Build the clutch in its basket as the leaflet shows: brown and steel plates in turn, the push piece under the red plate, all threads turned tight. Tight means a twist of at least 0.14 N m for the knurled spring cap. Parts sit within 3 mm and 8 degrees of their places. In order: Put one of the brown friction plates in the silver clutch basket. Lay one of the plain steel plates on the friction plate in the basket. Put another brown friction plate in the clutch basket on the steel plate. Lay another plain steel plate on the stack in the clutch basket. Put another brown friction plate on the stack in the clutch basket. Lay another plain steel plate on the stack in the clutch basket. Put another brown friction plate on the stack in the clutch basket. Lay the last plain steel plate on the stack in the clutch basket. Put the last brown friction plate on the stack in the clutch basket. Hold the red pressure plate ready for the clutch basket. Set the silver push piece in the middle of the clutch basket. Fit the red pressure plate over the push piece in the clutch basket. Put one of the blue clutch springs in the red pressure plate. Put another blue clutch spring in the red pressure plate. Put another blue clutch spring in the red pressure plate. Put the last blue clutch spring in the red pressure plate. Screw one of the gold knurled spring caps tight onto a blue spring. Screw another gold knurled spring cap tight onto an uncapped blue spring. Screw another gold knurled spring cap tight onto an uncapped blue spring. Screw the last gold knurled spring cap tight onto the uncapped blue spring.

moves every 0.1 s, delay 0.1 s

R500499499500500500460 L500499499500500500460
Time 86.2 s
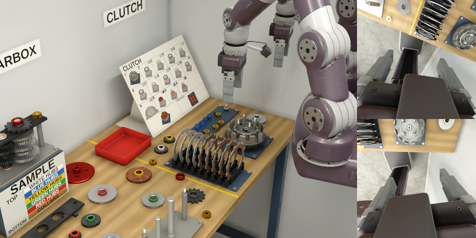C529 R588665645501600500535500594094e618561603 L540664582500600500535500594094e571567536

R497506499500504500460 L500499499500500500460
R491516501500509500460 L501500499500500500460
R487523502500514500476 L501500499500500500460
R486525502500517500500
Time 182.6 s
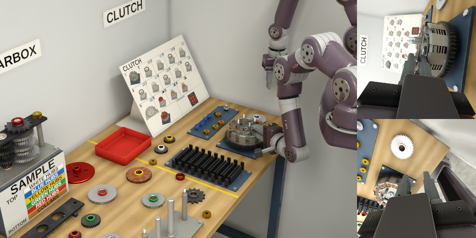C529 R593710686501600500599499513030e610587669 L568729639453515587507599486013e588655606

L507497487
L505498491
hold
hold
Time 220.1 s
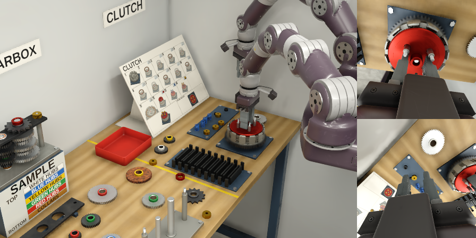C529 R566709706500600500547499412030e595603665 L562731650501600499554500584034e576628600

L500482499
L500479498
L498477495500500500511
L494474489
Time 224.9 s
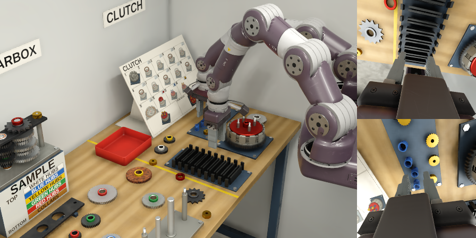C529 R526739680500600500579500439030e571636651 L531720602501600499554500584045e557606572

L501499499
R501500499
R501501499
R500508500
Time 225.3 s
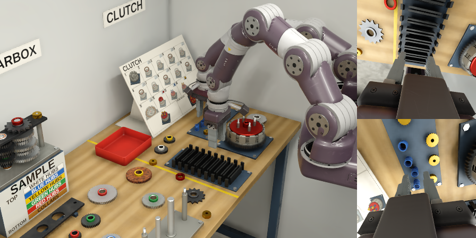C529 R526739680500600500579499439030e571636651 L531720602501600499554500584045e557606572

R498516502
R498518502
R500515500
R501507499501500500500
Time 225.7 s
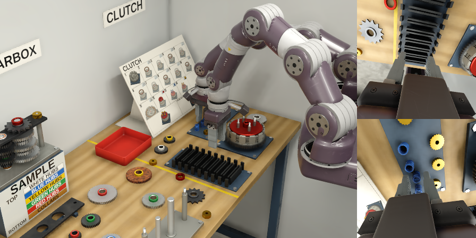C529 R526745680501600499579499439030e570642651 L531720602501600499554500584045e557606572

hold
hold
R500499498500500500483
hold
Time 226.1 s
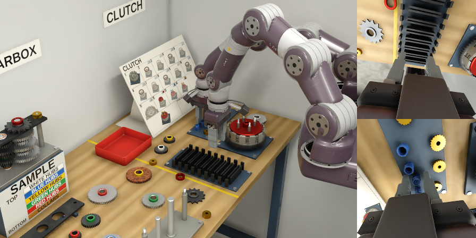C529 R526746680501600500579499439030e570644651 L531720602501600499554500584045e557606572

R501499499
hold
hold
R501499499500500500495
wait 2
R500492499
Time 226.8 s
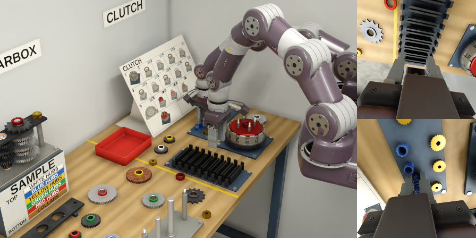C529 R526746680501600500579499439017e570644651 L531720602501600499554500584045e557606572

R501485498
R508477492500502500500
R516472484500505500500
R523467477500508500500
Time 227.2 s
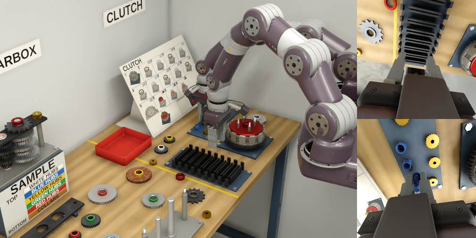C529 R528740679501600500578500438017e570638651 L531720602501600499554500584045e557606572

R527466473500510499500
R530466471500511499500
R531468469499512499500
R532470468499513499500
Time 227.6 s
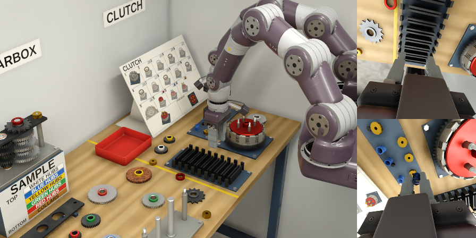C529 R538726668500600501569501427017e576618645 L531720602501600499554500584045e557606572

R533472468499512499500
R532478469499510499500
R530486471499507499500
R523499478500504499500
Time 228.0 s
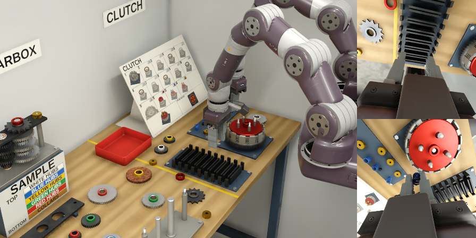C529 R551716655500600500556500417017e585603637 L531720602501600499554500584045e557606572

R515510485500502499500
R507510492
hold
hold
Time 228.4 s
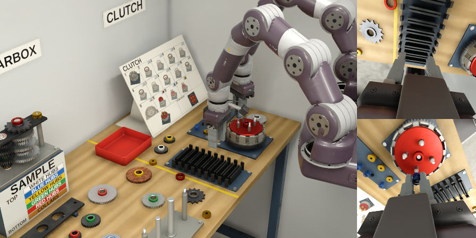C529 R556719650501600500554500416017e587601634 L531720602501600499554500584045e557606572

hold
R502501499
R501504500
R501509500
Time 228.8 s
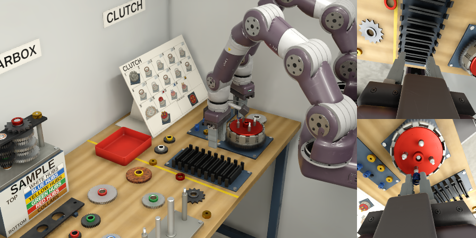C529 R557719650501600500554499416017e587601634 L531720602501600499554500584045e557606572

R501514499
R501515499500500501500
R501514499
R501511499
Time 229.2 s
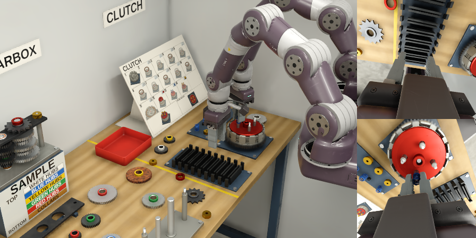C529 R556725650501600500554499416017e584605635 L531720602501600499554500584045e557606572

R501508499500500500510
R501504499
hold
hold
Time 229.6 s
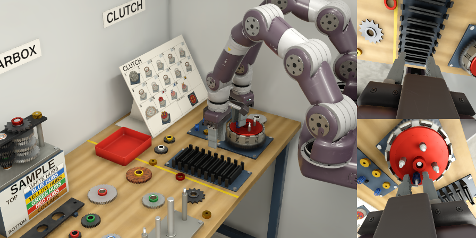C529 R557728650500600500554499416027e582608636 L531720602501600499554500584045e557606572

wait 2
R500489499
R499480500500500500503
R489478506
R478482513500499500500
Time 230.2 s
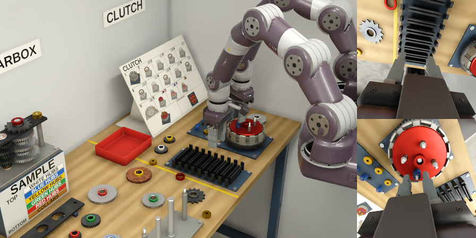C529 R556723650500600500554499416027e584605635 L531720602501600499554500584045e557606572

R466496520500497500500
R457509525500496500500
R455519527500496500500
R456522527501497500500
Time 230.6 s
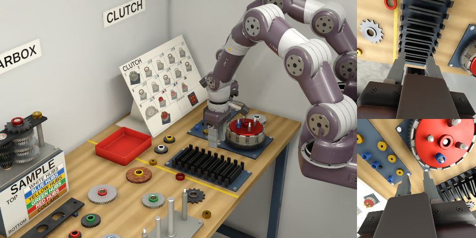C529 R541723660501600499557499418030e580610639 L531720602501600499554500584045e557606572

R460525525501497501500
R463526522501497501500
R471525517
R478523512
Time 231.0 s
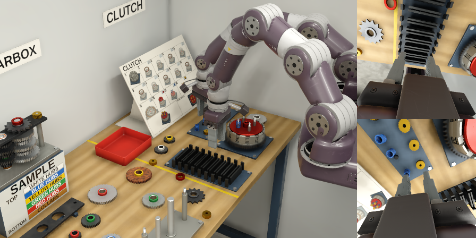C529 R524734670502600500561498421030e570628644 L531720602501600499554500584045e557606572

R488514506
hold
R500500499
hold
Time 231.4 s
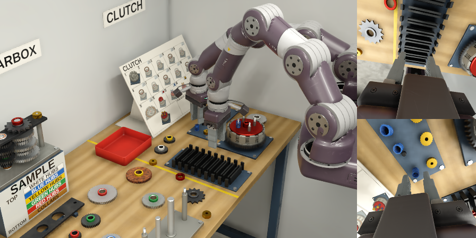C529 R520739673501600500561499421030e568639646 L531720602501600499554500584045e557606572

R501501499
R500508500
R499516501
R499517500500500501500
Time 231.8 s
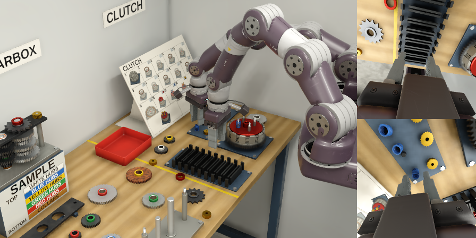C529 R520741673501600500561499421030e567640646 L531720602501600499554500584045e557606572

R500513499
R501507499
R501501499500500500500
hold
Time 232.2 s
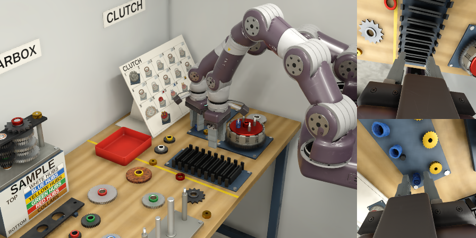C529 R519747673500600500561500421030e567646647 L531720602501600499554500584045e557606572

R501499499500500500483
hold
R501499499
hold
R501499499500500500494
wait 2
R500492499
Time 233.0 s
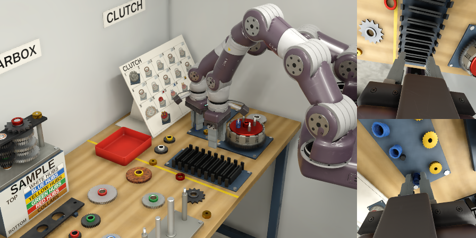C529 R519746673501600500561499421017e567646647 L531720602501600499554500584045e557606572

R501484499
R506474497
R513467494500501500500
R524463490500502500500
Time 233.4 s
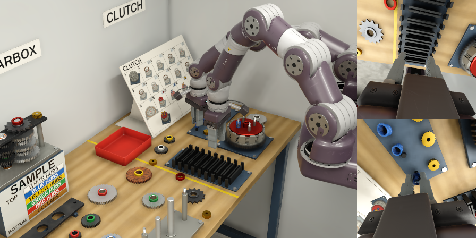C529 R520741673500600500561500421017e568640646 L531720602501600499554500584045e557606572

R534463487500502499500
R542467484500502499500
R545472483500502499500
R547477482499503499500
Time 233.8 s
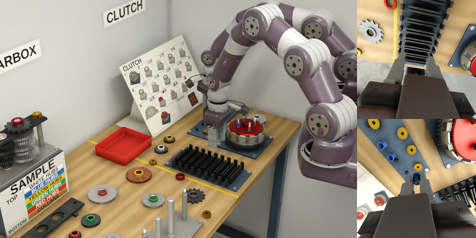C529 R532726668499600501559501419017e575619644 L531720602501600499554500584045e557606572

R548479482499503498500
R550483482500502498500
R550486482500502499500
R548491482500502499500
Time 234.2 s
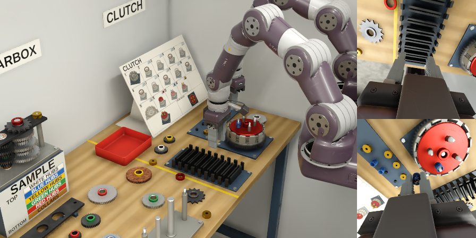C529 R552718661500600500556500417017e586604640 L531720602501600499554500584045e557606572

R543496484
R534504487
R524509491
R513508495
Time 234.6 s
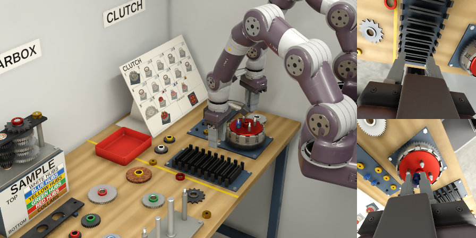C529 R569717655500600500554500416017e595597637 L532720602501600499554500584045e557606572

hold
hold
hold
R500501498
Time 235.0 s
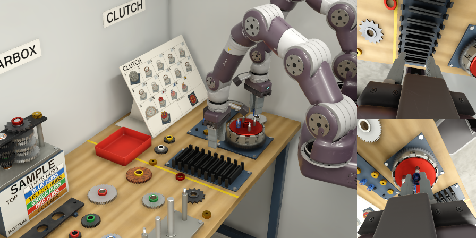C529 R572719653501600500554500416017e595598637 L531720602501600499554500584045e557606572

R500504497
R500509497
R500513498
R501515499
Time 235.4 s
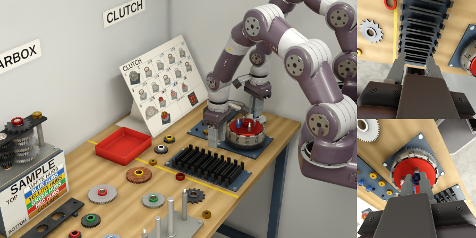C529 R572722653501600500554499416017e593599638 L531720602501600499554500584045e557606572

R501514499
R501512499
R501508499500501500510
R501504499
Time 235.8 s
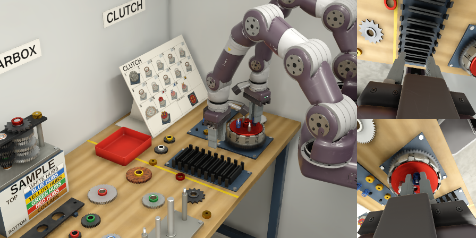C529 R572728653501600500554499416018e590604640 L531720602501600499554500584045e557606572

hold
hold
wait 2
R500489499
R499480500500499501503
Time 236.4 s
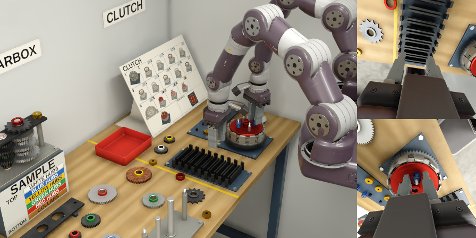C529 R572728653501600500554499416027e590605640 L531720602501600499554500584045e557606572

R490476506500495501500
R480479514500490500500
R470489522500486499500
R465499526500482500500
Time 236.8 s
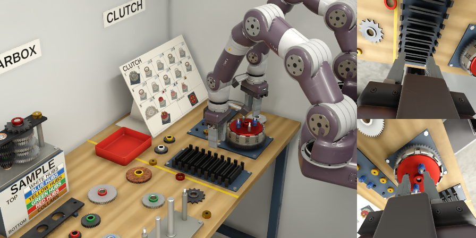C529 R568720656500600500560500420030e592600639 L532720602501600499554500584045e557606572

R465506526500481500500
R467508525500481500500
R469509522500481500500
R470511522501480501500
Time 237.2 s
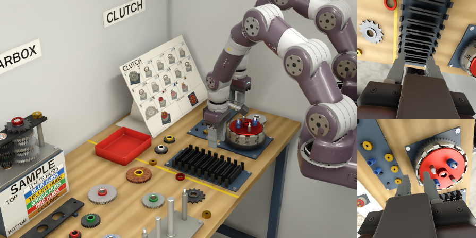C529 R553722667502600499579498438030e586608644 L531720602501600499554500584045e557606572

R469514522501480501500
R468516523501480501500
R467520524500482501500
R468523524500484501500
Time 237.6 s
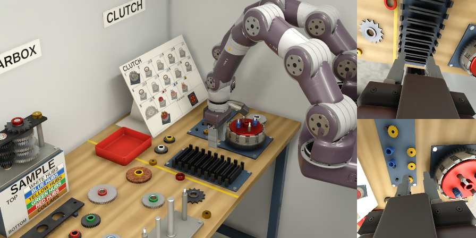C529 R540727677502600500593498463030e578620649 L531720602501600499554500584045e557606572

R474525519501490501500
R482523513501495501500
R492514506
R498505501
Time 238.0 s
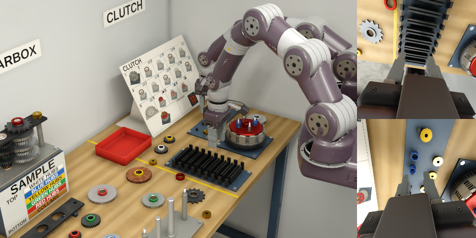C529 R529737686502600499598498478030e573637654 L531720602501600499554500584045e557606572

hold
hold
R500508499
R499517499
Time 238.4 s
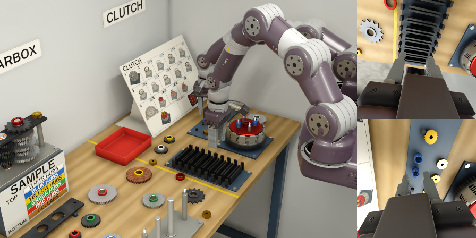C529 R529739687501600500598499479030e573639654 L531720602501600499554500584045e557606572

R500518499
R501513499501501501500
R501507499
hold
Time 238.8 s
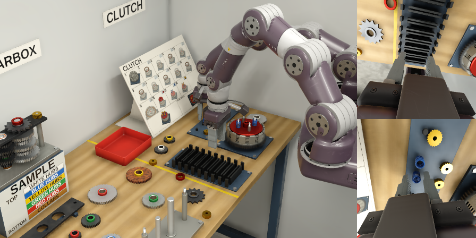C529 R528746687501600500598499478030e572645655 L531720602501600499554500584045e557606572

hold
R501498499500499500483
hold
R500499499500500500500
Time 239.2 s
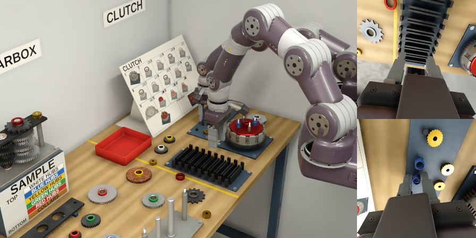C529 R528746687501600500598499478017e572646655 L531720602501600499554500584045e557606572

hold
R501499498500500500494
hold
hold
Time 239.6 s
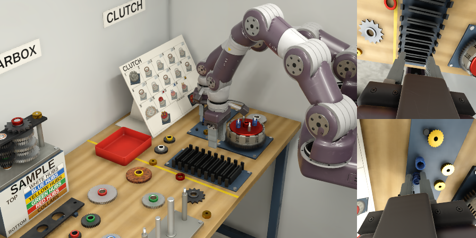C529 R528746687501600500598499478017e572646655 L531720602501600499554500584045e557606572

hold
R501492499
R501484498
R505474495
R512468489500499500500
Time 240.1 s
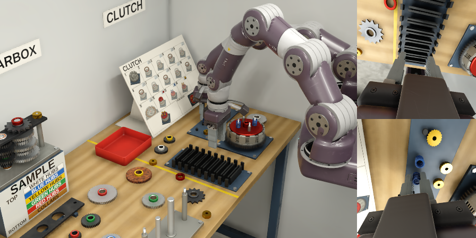C529 R528744687500600500598500478017e572643654 L531720602501600499554500584045e557606572

R521465483500498500500
R529465477500497499500
R534467473499497499500
R536470471499497499500
